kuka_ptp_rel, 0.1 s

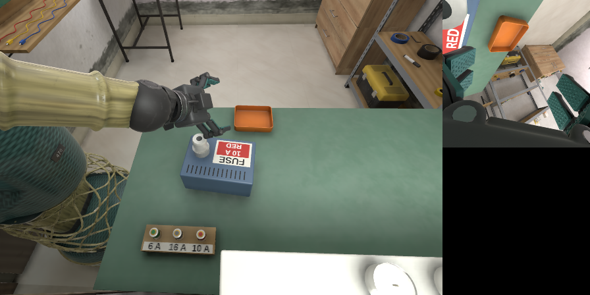R joints 158 13 26 115 55 -12 137, 733 55 209, 48 63 -61, -26 77 59, 112. Torso joints 407. Camera 773 -338 599, -5 56 -83, 100 5 -3

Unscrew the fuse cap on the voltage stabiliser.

PTP_REL {A1 0.30, A2 -1.92, A3 -1.20, A4 -1.63, A5 -4.52, A6 -5.09, A7 -0.19}
GRIP(112.0)
